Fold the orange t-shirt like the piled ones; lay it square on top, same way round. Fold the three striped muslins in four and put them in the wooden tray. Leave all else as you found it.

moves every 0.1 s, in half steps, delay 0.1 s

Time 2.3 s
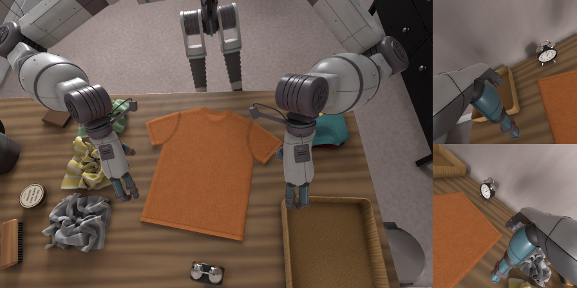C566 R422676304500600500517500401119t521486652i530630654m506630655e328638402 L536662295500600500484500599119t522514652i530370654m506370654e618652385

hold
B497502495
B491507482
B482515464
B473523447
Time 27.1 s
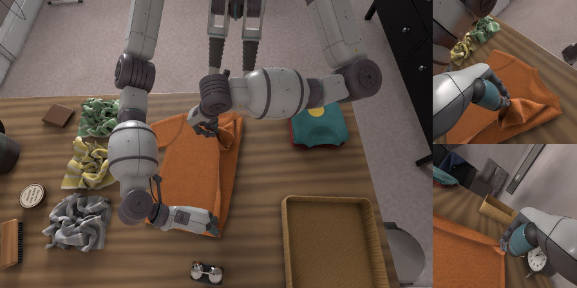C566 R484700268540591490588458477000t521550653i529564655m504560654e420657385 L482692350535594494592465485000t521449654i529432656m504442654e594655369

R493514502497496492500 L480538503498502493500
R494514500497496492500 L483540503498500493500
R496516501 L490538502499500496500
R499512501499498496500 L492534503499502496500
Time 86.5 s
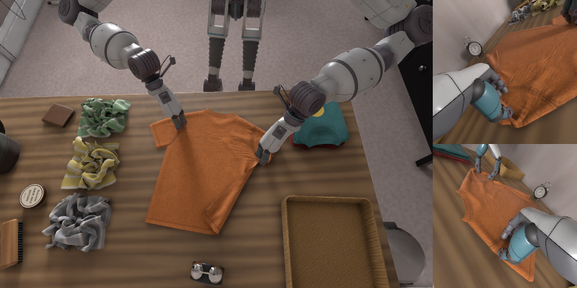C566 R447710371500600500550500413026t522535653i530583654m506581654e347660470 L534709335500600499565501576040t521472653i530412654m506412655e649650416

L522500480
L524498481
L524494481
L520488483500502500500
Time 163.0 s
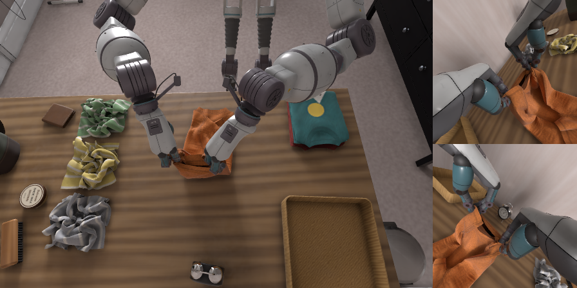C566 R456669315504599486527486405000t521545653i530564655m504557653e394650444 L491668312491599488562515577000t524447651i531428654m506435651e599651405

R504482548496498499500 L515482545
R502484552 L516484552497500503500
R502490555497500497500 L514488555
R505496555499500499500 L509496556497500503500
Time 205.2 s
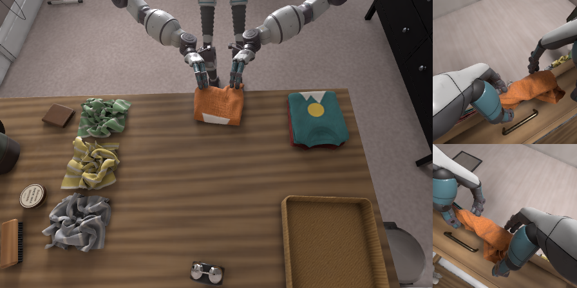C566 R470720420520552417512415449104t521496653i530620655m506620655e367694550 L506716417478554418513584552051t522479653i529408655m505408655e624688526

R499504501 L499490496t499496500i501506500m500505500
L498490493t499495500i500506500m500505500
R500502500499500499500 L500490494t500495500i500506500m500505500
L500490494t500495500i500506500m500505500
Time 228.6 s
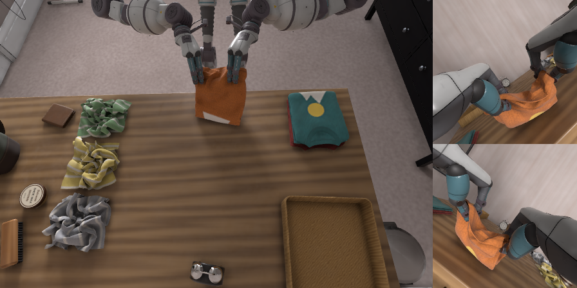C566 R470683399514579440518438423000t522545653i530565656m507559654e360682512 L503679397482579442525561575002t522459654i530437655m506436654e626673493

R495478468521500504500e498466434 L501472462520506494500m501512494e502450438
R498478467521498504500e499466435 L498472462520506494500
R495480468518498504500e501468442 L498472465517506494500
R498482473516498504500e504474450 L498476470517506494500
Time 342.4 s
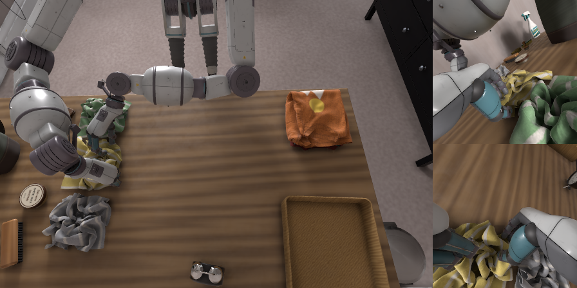C566 R384705311455588512585547477034t521531653i530585655m506585655e326651401 L378706343484593466540538584035t521470653i530415654m506414655e512685398

R499504501 L501504499
R499504501 L500504497
R497504500
R497504500 L499504499
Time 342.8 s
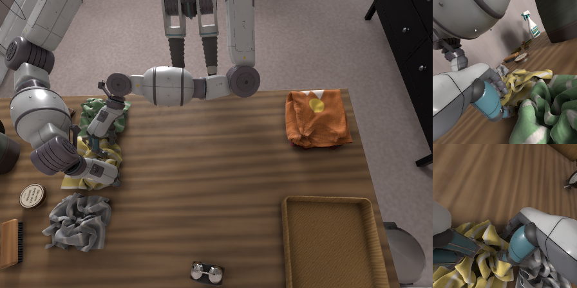C566 R383706312455588512585547477034t521531653i530585655m506585655e326652402 L378707343484593466540538584035t521470653i530415654m506414655e512685398

hold
R500502500
hold
hold
Lt501500501
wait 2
R497502500
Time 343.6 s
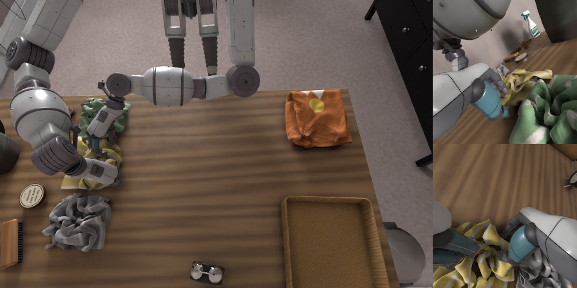C566 R383706312455588512585547477034t521531653i530585655m506585655e326652402 L378707343484593466540537584033t521468654i530415654m506414655e512685398

R497504500 Lt501501500
R497506500
Lt501502500
R497504500
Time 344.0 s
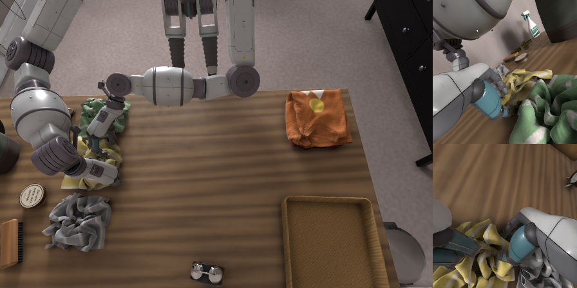C566 R383707312455588512585547477034t521531653i530585655m506585655e326652402 L378707343484593466540537584033t521468653i530415654m506414655e512685398

R497504500
R497506500
Ri500501500
hold
Lt500502500
hold
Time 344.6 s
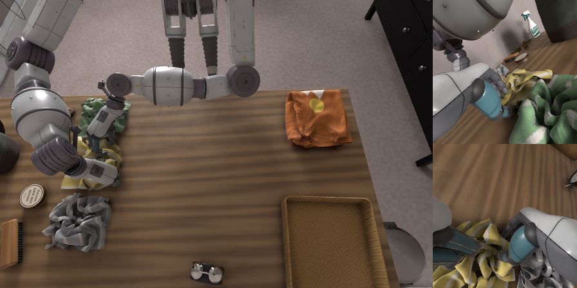C566 R382707312455588512585547477033t521531653i530584655m506585655e325652402 L378707343484593466540538584034t522469653i530415654m506414655e512685398

Ri500502500m500501500 Lt500503500
hold
R503504500501502501500i500503500 L506504500
R510504498 L511504500500502500500
R518506498501504501500 L518504501500504500500
R523508497500504500500 L524506501
R527510498500506500500 L528506502500504500500t499504501
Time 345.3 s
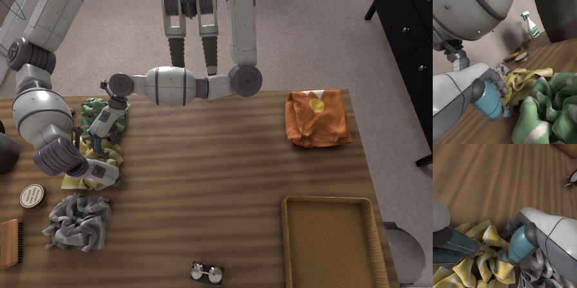C566 R384708312455588513585547475033t521531653i530584654m506584654e327653402 L380707343484593466541538583033t522468653i530415654m506414655e514685398

R528510497500506500500i500504501m500503501 L531508502500504500500
R530512498500506500500i500506502 L533508501500506500500
R530514498501506501500m500505501 L531510502501506501500t498505501
R530516498501504501500i500508502m500505502 L533510501503506500500t497507502
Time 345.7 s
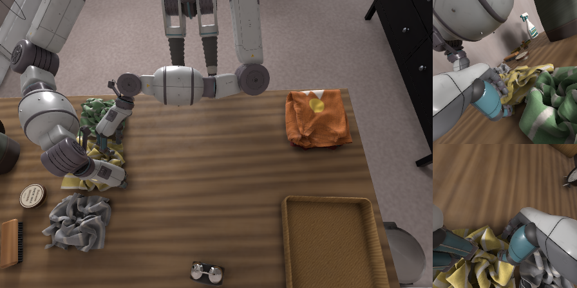C566 R390708311456588515584547471031t521530653i530581654m506582653e329654400 L386707344482593466544538582032t523467653i530415654m506414655e521685400

R531516497501504501500m500506502 L531510502501504499500
R531516497501506501500i500511503m500507503 L533510501500504500500t497509502
R531518497501506501500i500512503m500508503 L533512501500506500500t496510501
R533518498501506501500i500514503m500509503 L534514500t496511501
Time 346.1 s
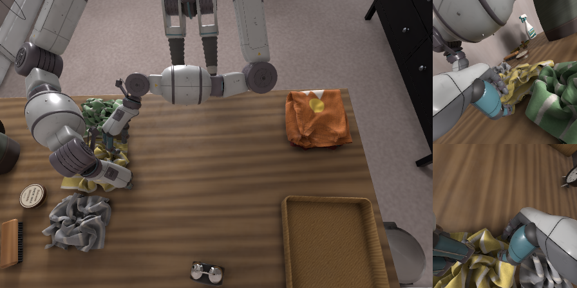C566 R395708311456588517582547468030t521531653i529579654m506581653e333655398 L392707345481593467546538580030t523465653i530415654m506414655e528685401

R534520497i501515502m500510503 L533514501501506499500t496512501
R533520498501504501500i501517503m500511504 L533514501t496512501
R531520497501506501500i501518503 L534514500500506500500t496514501
R533520498503506500500i501519503m499512504 L534514500t496514501
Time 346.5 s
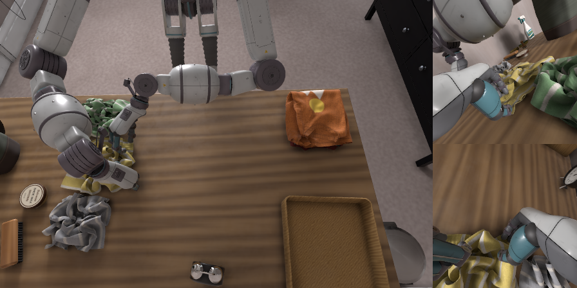C566 R401708310457588518581547465030t521531653i529580654m506582653e336656396 L397707345480593468549537579031t522466653i530415654m506414655e535684402

R534522497503506500500i501519502m499512504 L535516501500506500500
R534522497501506501500i501520502m499513503 L535516501501506499500t495514501
R534522497503506503500i501520502m499513503 L533516501
R533522498503504503500i501520502 L531516500501504499500t495515502
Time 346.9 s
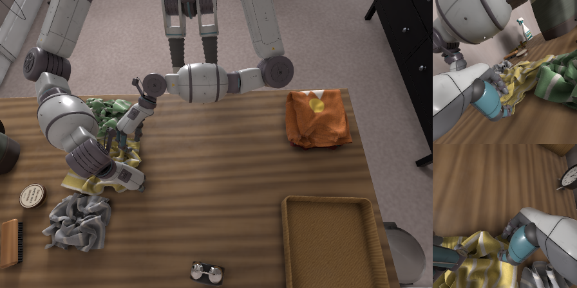C566 R408708310458589520580546461032t521531653i530583654m506584654e340657394 L403707346478593469551538577032t522467652i530415654m506414655e542682404

R527524498504504501500m500512503 L528516500t498507501m500501499
R521522498i501519502 L524516498500504500500t500499500i500503499m500503499
R518522498m500512503 L517514497t500494499i499505499m500504499
R511522500501500501500 L510512496t499495499i499505499
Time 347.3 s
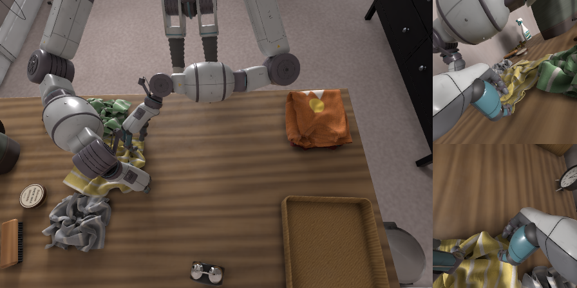C566 R412707309459589521579547459034t521531653i530585654m506586654e344658392 L408708347478593470553538576027t523463652i530416654m506416654e548681405

Lt499498500
Ri502518503m500511503 Lt499502501i500501500
Rm500510503 Lt499505502i500499501
hold
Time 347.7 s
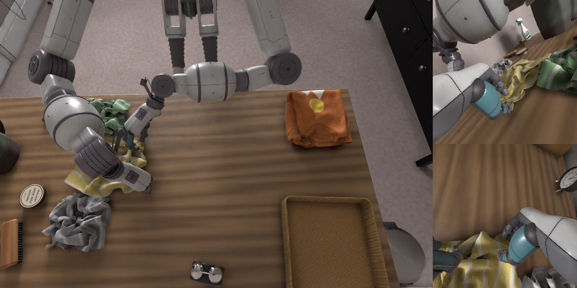C566 R413707309459589521579546459036t521530653i530586655m506587655e344658392 L409708347478593470553538576019t523459651i529420653m506418653e549681406

Lt499506502m500501501
Rm499508503
R504522501m499507503 L503508497
R510518498504500501500 L508508497501502499500m500501500
R516514498503502500500i501517502m499506502 L516508498
R520512497501502499500i501516501m500506501 L521508498501502499500
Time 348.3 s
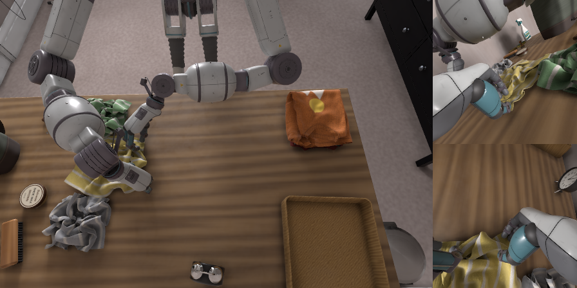C566 R414707309459589521579546459036t521530653i530586655m506588656e345658392 L409708347478593470554538576019t523459652i529418654m506419654e550681406

R523514497501502499500m500505501 L525510502501502499500
R525514497501504499500i500514501m500503500 L530510504503502497500
R527516498500504497500i500512501m500501500 L533512504503504497500
R530516498500504497500i500510501 L534512502503504497500
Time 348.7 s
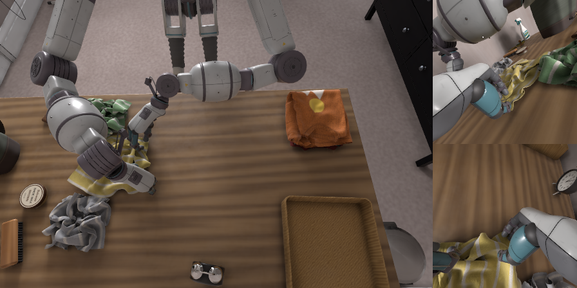C566 R418707308461590522579544457039t521530653i530590655m505590656e347658391 L414708348478593471555536575018t523458651i529418654m506420654e554679407

R528516497499504499500m500499500 L534512502503504497500
R528518497499506499500i501509501m500499499 L534512502
R528518497i501508501m500498499 L535512504503504497500
R528516497500504497500 L535514504
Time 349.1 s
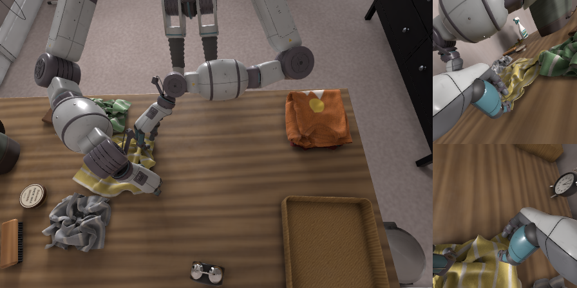C566 R423707307464591521578542454037t521530653i530588655m505588655e349660390 L420709349479594472557535574017t524457651i529418654m506420654e560676409

R530514495500504497500i501510501m501499500 L535514504503504497500
R528516497499506499500 L535514504
R528516497499506499500m500499500 L534514505503504497500
R528514497 L535514504
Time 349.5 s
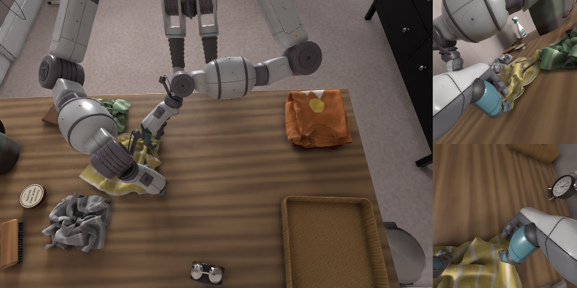C566 R429708307467592522577540450035t521530653i530585654m506586655e352661390 L426709350479594474560533573015t524455651i529418654m506420654e566673411

R527514495500504497500 L534514505503504497500
R528516494500506497500 L535514507504504499500
R528516494499506499500 L534514508506504497500
R528516494499506499500 L534514511
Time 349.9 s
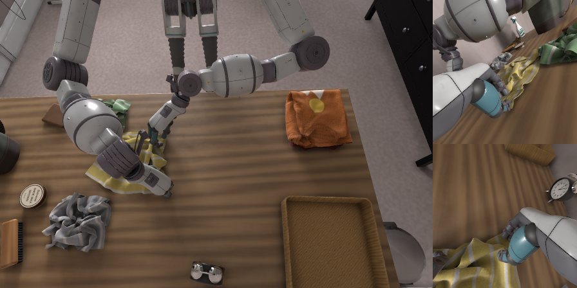C566 R433708306469593522577538448034t521530653i530585654m506585654e355662389 L431709351480595475561532572014t524454650i529418654m506420654e572670413

R528516494499504499500i501512502 L533514512503502497500t497517503i500498500m500496500
R527516493499504499500 L531514514503504497500t496521504i500496500m500495500
R528516491499506499500 L531514514503504497500t496525504
R527516490499506499500 L533516515503504497500t496526504
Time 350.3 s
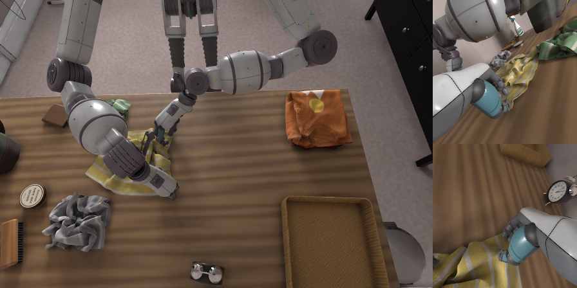C566 R439708305472594521575535444034t521530653i530584654m506585654e359663388 L438709354480595478563530571018t524455650i529417654m506417654e578667416

R527516490499506499500i501513503 L533518515503504497500t496527504
R528516491499504499500 L531518517t496528504
R530516490499504499500m500501500 L533518515504502496500t495530504
R528518491499506499500 L534518516504504496500t495530503
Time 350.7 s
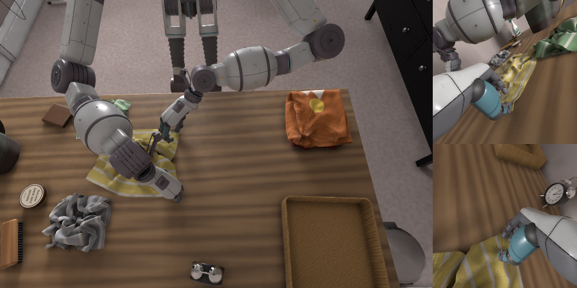C566 R444708303475595520573532440034t521530653i530584655m506585655e362664387 L443709357481596479566528570025t523460651i529415654m506415654e583664418

R527516490499506499500i501514502 L536520515t496531503
R528516488499506499500i500515502 L534520516503504497500t496530502
R528516488499504499500 L534520516t496529502
R527516490499504499500 L533520515503504497500
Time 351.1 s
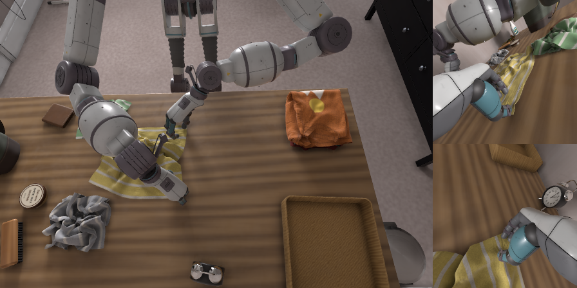C566 R449708301478596520572530437034t521530653i530584655m506586654e366664386 L449708361482597481568526569032t521467652i529415654m506415654e588660421

R521516493499504499500i501515501 L528520514t497526501
R517514494 L523518511
R513514496500502500500 L517518508t498523501
Lt499520501
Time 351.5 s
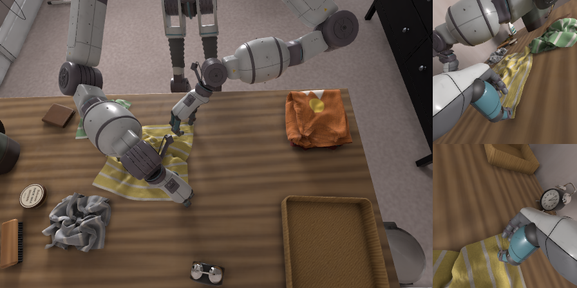C566 R454708299480596519571527435035t521530653i529587655m506586654e368665386 L454707363484597483569524568039t520474654i529415654m506415654e592656424

Ri501510501 Lt499517500
Lt499515500
Ri501509501 Lt500513500
Ri501508501 Lt500511501
Ri501507502 Lt500510501
Lt500508501
Ri501506501 L504520499501500501500t500507501
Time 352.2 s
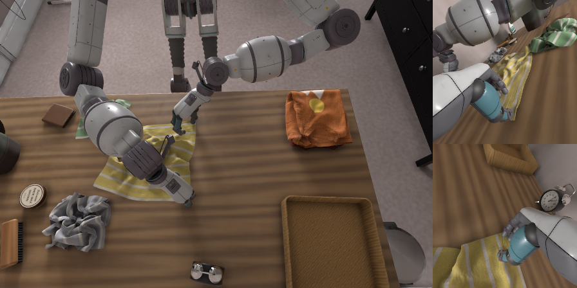C566 R454708299481596518570526434036t521530653i530588655m506586654e369665386 L455707364484597483569523568041t520477654i529415654m506415654e593656424

R500514500500500500500i501506501 L504516499503500500500t501506501
R500514500499502496500 L503512497504500499500t501505501
R500512503496502493500i501505501 L501512499504500496500t501505500
R500512503491502492500 L501510499506500494500t500504500
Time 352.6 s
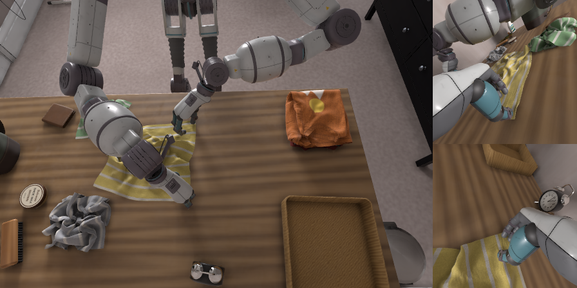C566 R455708299482597517570525433036t521530653i530587655m506586654e368666387 L455708364485598485570521569039t521474654i529415654m506415654e593655423

R500510503490502490500 L501508499507500493500t500504500
R497510503490502490500i500505501 L501508499510500493500t500503500
R497510503489502489500 L501508499511502491500t500502500
R499510504489502489500i500503500 L501506499510502490500t500501500
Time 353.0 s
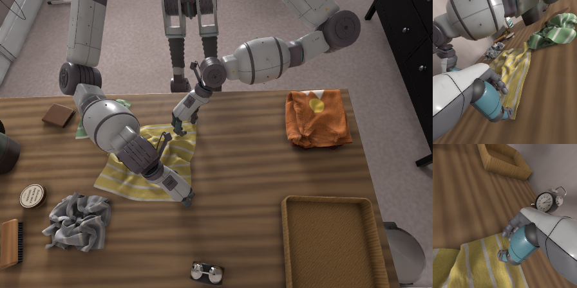C566 R455708299489599511571515431036t521530653i531588655m506586654e364669391 L456708364490599490570514570039t521474654i529415654m506415654e591654420

R499510504490502487500i500502500 L501506499510500490500t500500501
R499510501493502490500i500501500 L501506499508500491500t500499500
R499508501493502493500i500499500 L501506499506500494500t500498500
R500508503496500496500 L500506500504500496500
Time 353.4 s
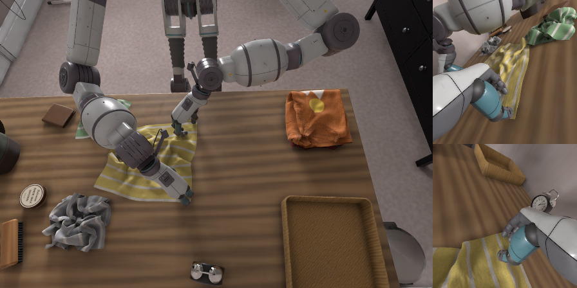C566 R454709299497600504570504429036t521530653i530589655m506586654e359673396 L456709364497600497571504570038t522473654i529415654m506415654e589653415

R501508501497500497500i500499500 Lt499498499
R500508500i500498499
R500510500 L499504499t499498499
Ri500498500 L499504499
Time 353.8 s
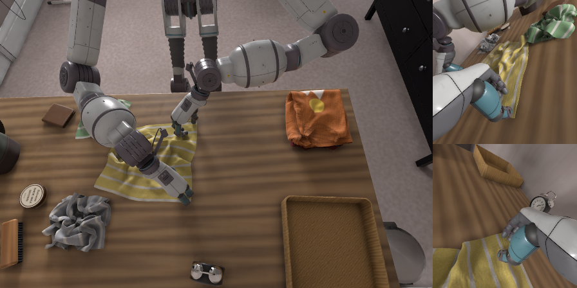C566 R455710299500600501570501429036t521530653i530587655m506586654e358675397 L456710364499600499571501570036t521471653i529415654m506415654e588652414

L499506499
Ri499498500 Lt500498500
hold
Lt500498501
Li501500501
hold
Ri501499500
Rm500499500 Lt501498500
R497510500 L500506497500500500500i500500499
R497510500499500499500i500499500 L500506497504500496500t501498499
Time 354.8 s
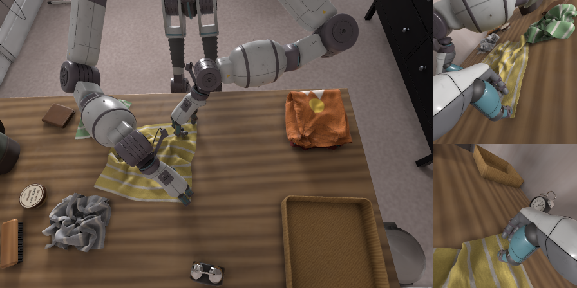C566 R455710299500600501570500429034t521530653i530585655m506585654e358675398 L456709364499600499571501570035t521470654i530415655m506415654e587652414

hold
R499510501 L499506499
Rm500501500 Lt500501500
L500508500i500499501
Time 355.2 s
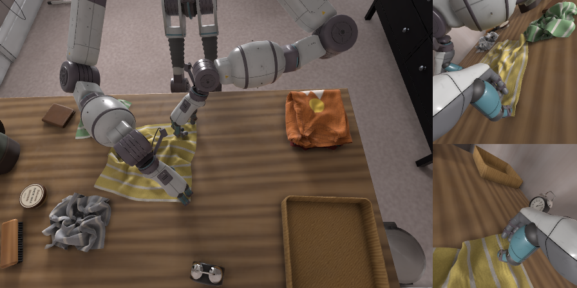C566 R454710299501600500570499429033t521531653i530585655m506585654e358675398 L456710364501600501571498570032t522468653i530415654m506415654e587652412

hold
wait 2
Rt500503500i500496500m500497500 Lt500497500i500502500m500503500
Rt500505500i500495500m500496500 L501508501500500500500t500496500i500504500m500505500
Ri500495500m500496500 Lt500496500
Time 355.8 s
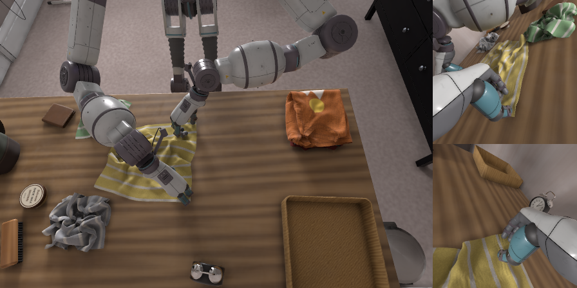C566 R455710299501600500570499428033t521531653i530584655m506585654e358675398 L456710364500600501571499570032t522468653i530416654m506416654e587652413

Rt500505500i500495500m500496500 Lt500496500i500504500m500505500
Rt500505500i500495500m500496500 L501506499501500501500t500496500i500504500m500505500
Rt501505500i500495500m500496500 Lt500496500i500504500m500505500
Rt501506500i500495500m500495500 L501508499t500496500i500504500m500505500
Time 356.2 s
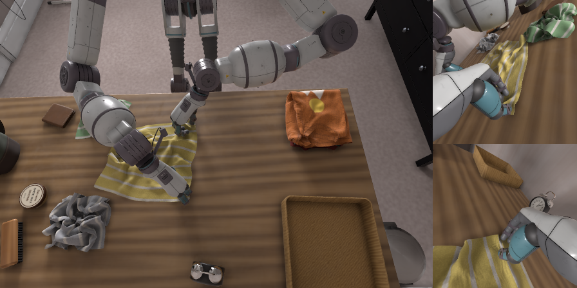C566 R454710299501600500570499429023t521535653i530577655m506579654e358675398 L456710364500600500571500570022t522464653i530421654m506422654e587652413

Rt500506500i500495500m500495500 Lt500496500i500504500m500505500
Rt500506500i500495500m500495500 Lt500495500i500504500m500505500
Rt500507499i500494500m500495500 Lt500495500i500504500m500505500
R501510499t500507499i500494500m500495500 Lt500495500i500504500m500505500
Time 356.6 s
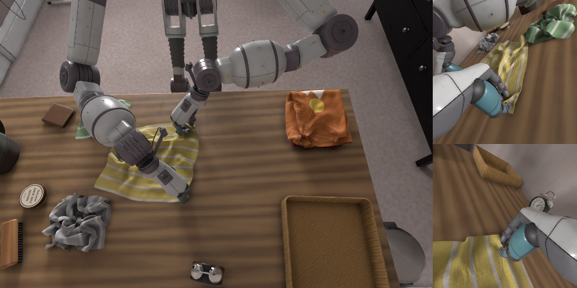C566 R454710299500600500570500429012t521540654i530571655m506573654e358675398 L456710364499600501571500570012t521460653i530425654m506429654e587652413

Rt500507500i500494500m500495500 Lt500494500i500505500m500505500
Ri500494499m500495500 Lt500494500i500505500m500505500
Rt500505500i500494499m500495500 Lt500493500i500505500m500505500
Rt501507499m500495500 Lt500493499i500505500m500505500
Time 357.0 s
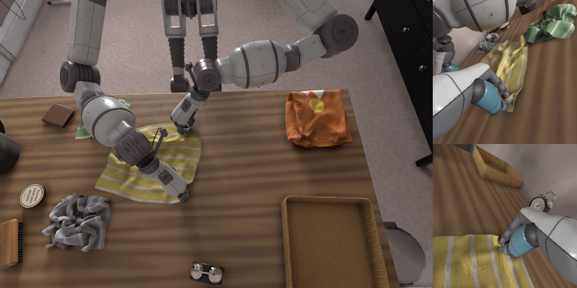C566 R455710299501600500570499429000t521546654i530565655m506568654e358675398 L456710364500600501571500570003t521456654i530430655m506434655e587652413

R499510499t501507499m500495500 L500508497t500492499i500505500
Rt501510497i500493498m500498499 Lt500496499i500506499
Rt503523491i499484493m501494496 Lt501486496i500508497m501505498
Rt505536484i498476489m501490494 Lt503472489i499516493m501509495
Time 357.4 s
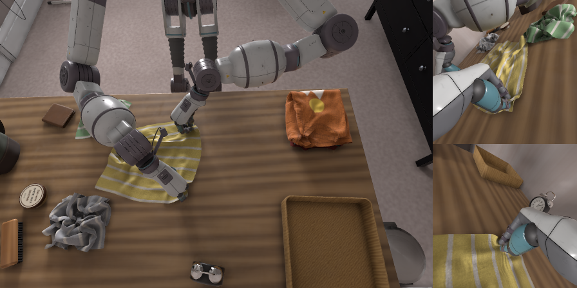C566 R454710299500600500570500429000t521550654i530563655m506562655e358675398 L456709364500600501571500570000t521454655i530434655m505438655e587652413

Rt506538482i498474487m501489494 Lt505459481i498524488m501513492
Rt506536482 Lt505458480i498525487m501514492
Rm501491495 Li498525488m503513493
hold
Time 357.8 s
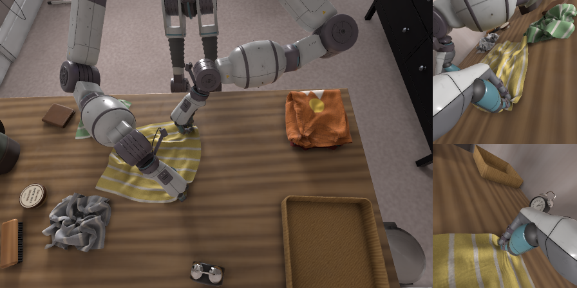C566 R454710299500600500570500429000t520553653i530562655m506560653e358675398 L456710364500600501571500570000t521451654i531436655m505439654e587652413

L500508500500500500500t504460481
hold
hold
hold
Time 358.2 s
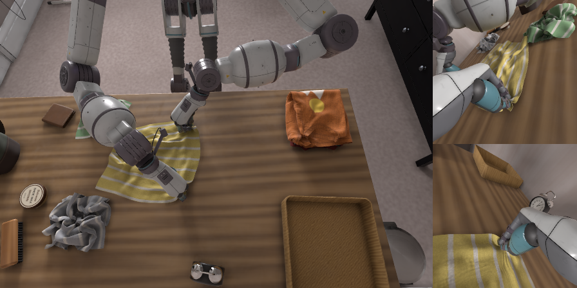C566 R454710299500600500570499429000t520553653i530562655m507560653e358675398 L456709364500600500571500570000t522452654i530436655m511438655e587652413

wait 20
R501498499 L500498500
R501486499 L500486500
R507468498499500499500 L506470500
R513452498 L513454501499500501500
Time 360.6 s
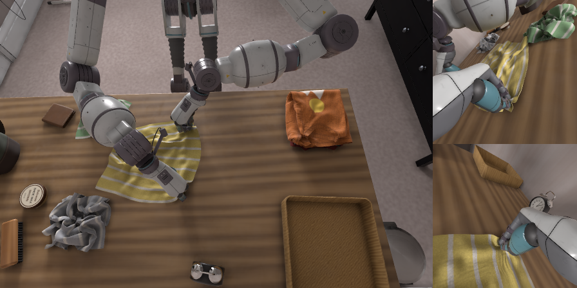C566 R454709299500600500570500429000t520553653i530562655m507560653e358675398 L456709364500600501571500570000t522452654i530436655m511438656e587652413

R521444498499500499500 L521446504
R528442497499500499500 L527442504497500503500
R532442495497498497500 L533442504497500503500
R534444494497498497500t501498501i500502500m499504502 L535444507497500503500e537456522
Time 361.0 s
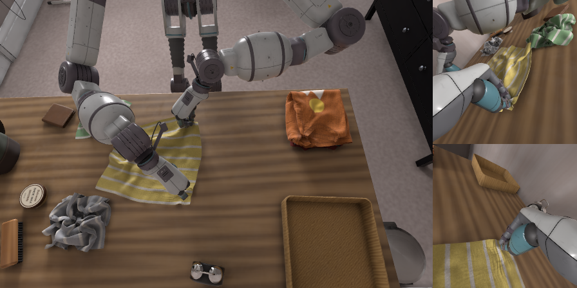C566 R458699299502600499570498429000t520553653i530562655m507560653e360672395 L460698365499600499571501570000t522452654i530436655m511438656e591647414

R534444494497500497500 L535442507497500503500e537454522
R534442494497500497500t501499500m499504501 L535442504496500504500e534456525
R534444497496500496500t501503499i500497499m499502500 L534444502e533462526
R534442497496500496500t502507497i499494497m500499499 L534442502496500504500e532460528
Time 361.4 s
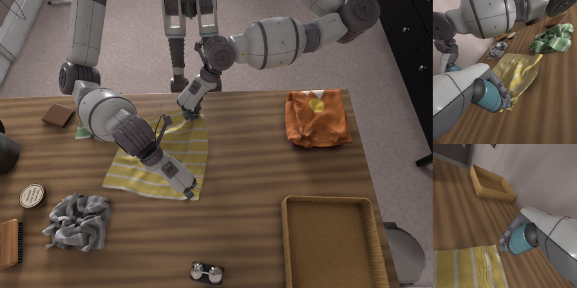C566 R465687297504600497570495429000t520552653i530566655m506563654e364669390 L467687366497600496571505570000t522452654i530436655m511438655e599638419

R533442498496500496500t502509497i499493497m500498499 L534442502496498504500e529458528
R534444500496500496500t502506498i500495498 L534444502496498504500
R534438500496500496500t502504499i500496499m500499500 L533440498496500504500
R534444500496500496500t501501499i500498499m500501500 L533444501
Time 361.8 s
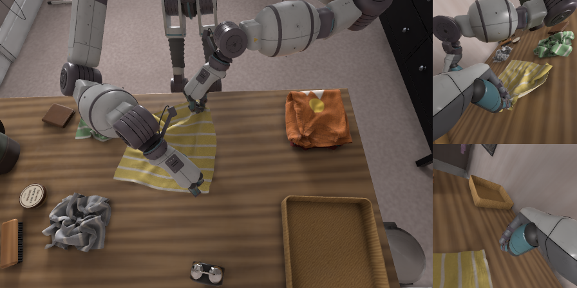C566 R472675297506600493570491429000t520553653i530565655m506563654e368665386 L473675366494600493571509570000t522452654i530436655m511438655e605630425

R533444498496500496500t501500499i500499499 L533442501497500503500
R534442500496500496500t501501499m501500500 L533442501496500504500
R534442500496500496500t501502499i500498499m500499500 L534442500497500506500
R534444500496500496500i500498500 L534442500497500506500
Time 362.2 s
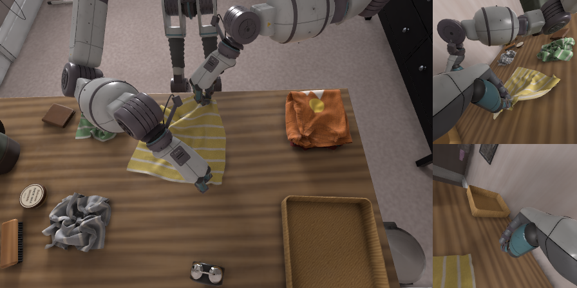C566 R479664296509599491570487430000t520552652i530566654m506564654e373661382 L480664366491599491571513570000t522452654i530436655m511438655e610623432

R533442498496500496500 L534442500496500504500
R533444498496500496500e521472478 L533444501496500504500
R533442498496500496500 L533442501496500504500
R533442501496500496500 L533442501496500504500
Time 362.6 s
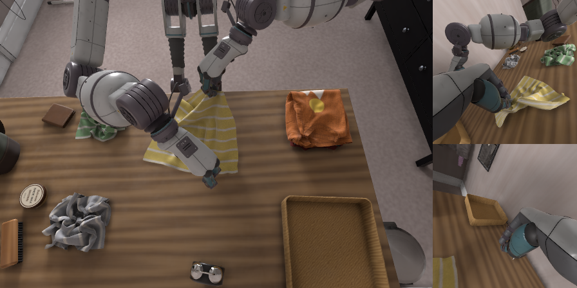C566 R484654296512599488569483430000t520551652i531565655m506563654e378657379 L486654366489599488570516569000t522452654i530436655m511438655e615616439

R533440501496500496500 L531440500496500504500e518462539
R531440500496500496500 L531440500496500504500
R530440498 L531440500
R528442500497500497500 L530442501499500504500
